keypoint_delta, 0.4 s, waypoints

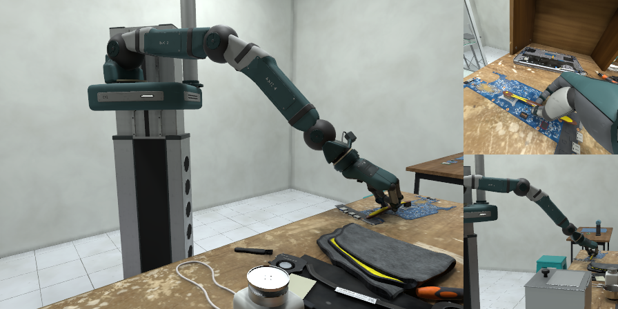R 374 235 689, 44 86 26, 50 0 -86, 0, tips 15 38 124, 16 59 125, 6 44 69. Camera 254, 0 15 99, 100 2 0

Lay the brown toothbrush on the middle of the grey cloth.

R493477489500500498500500498t501512496i502489496m500500497
